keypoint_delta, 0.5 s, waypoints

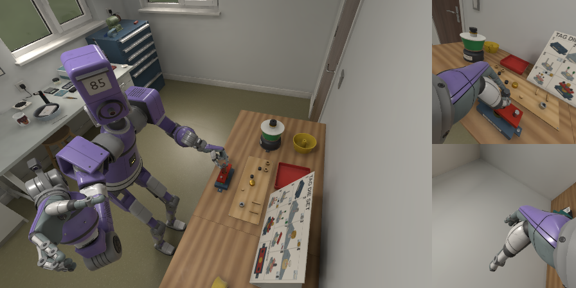R -277 381 170, 98 -16 -14, -15 -8 -99, 96, tips 15 -12 123, 21 106 124, 4 106 125, -13 107 122. L -24 895 703, 35 70 -63, -87 0 -49, 9, tips 15 -31 125, 15 -65 125, 6 -45 63, -10 -43 56. Base. Camera 1009, -5 72 69, 100 7 0

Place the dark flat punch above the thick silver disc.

R500500500 L500511499507500504491500496t501490497i502508498m500500500r500500500 B500500500
